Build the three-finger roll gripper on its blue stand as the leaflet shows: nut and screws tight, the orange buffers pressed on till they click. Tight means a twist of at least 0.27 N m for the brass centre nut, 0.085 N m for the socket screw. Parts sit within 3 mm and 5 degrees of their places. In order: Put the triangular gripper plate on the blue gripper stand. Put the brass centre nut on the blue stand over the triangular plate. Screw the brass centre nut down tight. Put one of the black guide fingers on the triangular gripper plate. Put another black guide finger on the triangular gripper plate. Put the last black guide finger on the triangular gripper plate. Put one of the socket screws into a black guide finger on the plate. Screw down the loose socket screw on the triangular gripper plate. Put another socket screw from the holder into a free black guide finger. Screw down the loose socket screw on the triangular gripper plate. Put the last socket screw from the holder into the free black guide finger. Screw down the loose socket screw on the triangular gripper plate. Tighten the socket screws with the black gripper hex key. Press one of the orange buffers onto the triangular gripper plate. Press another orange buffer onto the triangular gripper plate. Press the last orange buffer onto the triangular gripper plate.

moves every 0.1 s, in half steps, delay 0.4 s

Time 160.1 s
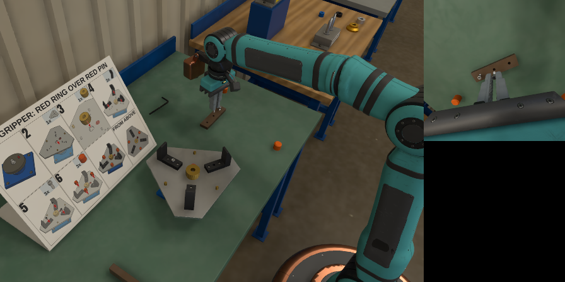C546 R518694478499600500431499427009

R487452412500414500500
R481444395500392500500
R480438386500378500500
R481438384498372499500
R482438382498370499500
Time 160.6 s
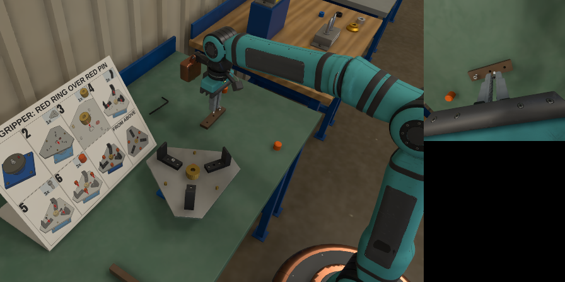C546 R517691473500600500446500416009

R481442384498370499500
R481444384498372499500
R482446386498372499500
R482450386498372499500
R482456386498372499500
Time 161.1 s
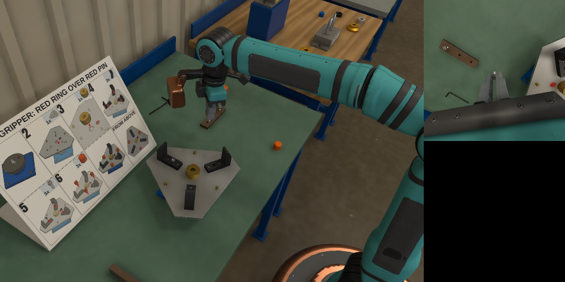C546 R513679451500600501526501403009

R480462386498372499500
R480466386498370499500
R480476386498370499500
R481488384498370499500
R482506382498372499500
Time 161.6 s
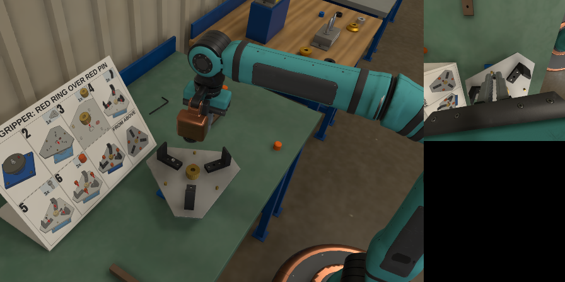C546 R509668426500600501595500468009

R481526384498376499500
R485548401498398499500
R489564426498426499500
R496566457497458501500
R501558481
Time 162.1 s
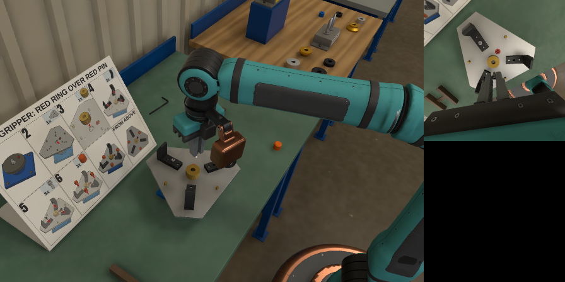C546 R504665401500600501579499561009

R502536494
hold
hold
hold
R504498500
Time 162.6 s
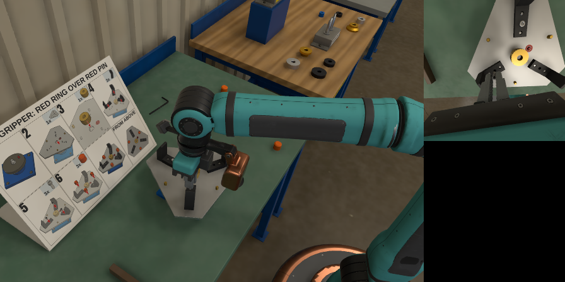C546 R502678386500600500537500593009

R506502500
R508504501
R506508500
R504510500
R502510501
R502510501
R502510501
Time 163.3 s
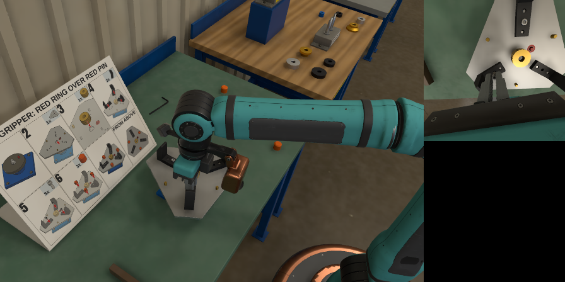C546 R502680386500600500537500593009

R504510500
R504510500
R504510500
hold
R503496499
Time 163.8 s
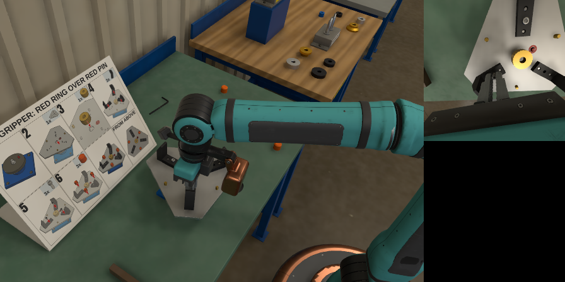C546 R502683386500600500537500593009

hold
hold
hold
hold
hold
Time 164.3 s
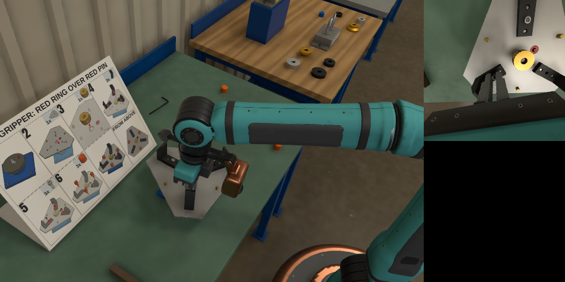C546 R502684386500600500537500593009

R504498500500546500500
R504498500500592500500
R504498500500626500500
R504498500500636500500
R504498500500638500500
R504498500500638500500
R504498500500638500500
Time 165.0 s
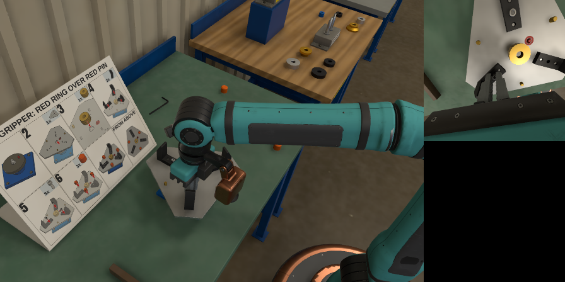C546 R502684386500600500565500576009

R504498500500638500500
R504498500500638500500
R504498500500636500500
R504498500500636500500
R504498500500638500500
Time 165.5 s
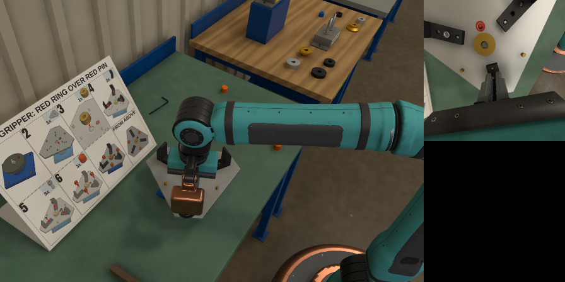C546 R502684386500600500600500492009

R504498500500638500500
R504498500500638500500
R504498500500638500500
R504498500500638500500
R504498500501638498500
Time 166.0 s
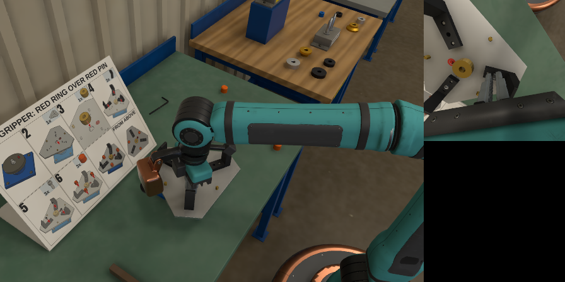C546 R502684386500600500534500406009

R504498500501638498500
R504498500501638498500
R504498500500638500500
R504498500500636500500
R504498500501636498500
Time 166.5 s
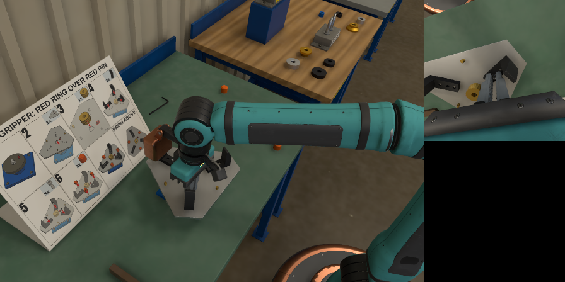C546 R502684386500600500444500417009

R504498500501638498500
R504498500501638498500
R504498500500638500500
R504498500500636500500
R504498500500636500500
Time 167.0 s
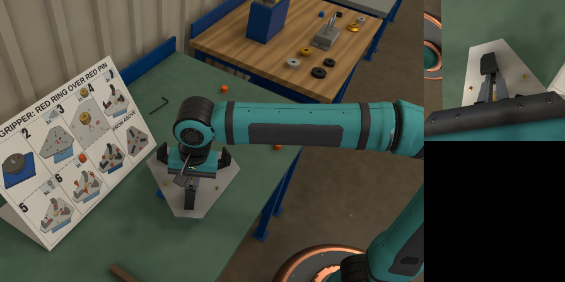C546 R502684386500600500400500506009

R504498500501630498500
R504498500499592497500
hold
hold
R504498500500502500500
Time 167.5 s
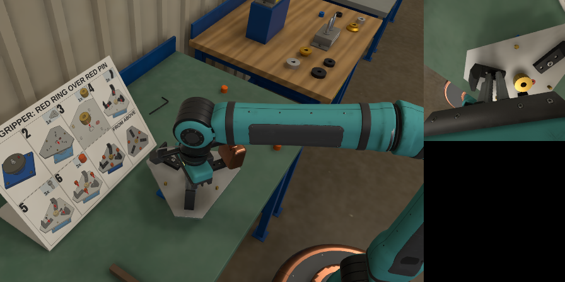C546 R502684386499600501465499594008

hold
hold
R503498499500500500500
hold
hold
hold
